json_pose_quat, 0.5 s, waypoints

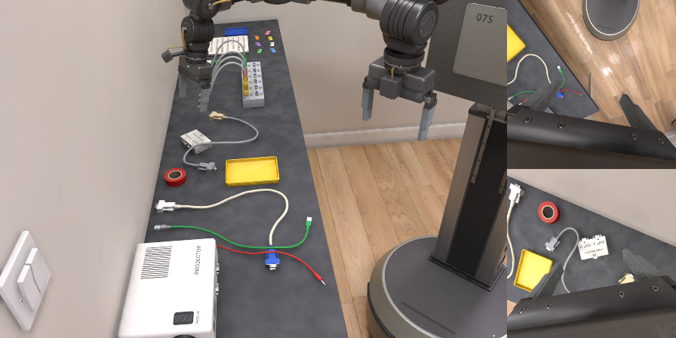R 448 -729 156, 24 -5 -97, -17 -98 0, 110. L 449 -87 320, 0 0 -100, 0 100 0, 110. Camera 1184 261 824, -55 -57 -61, -68 73 -7
{"right": {"position": [0.448, -0.729, 0.156], "rotation": [0.012, 0.989, -0.087, 0.122], "gripper": 0.110}, "left": {"position": [0.449, -0.087, 0.320], "rotation": [0.000, 0.000, 1.000, 0.000], "gripper": 0.110}}

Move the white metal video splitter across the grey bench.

{"right": {"position": [0.448, -0.729, 0.069]}, "left": {"position": [0.449, -0.087, 0.232]}}
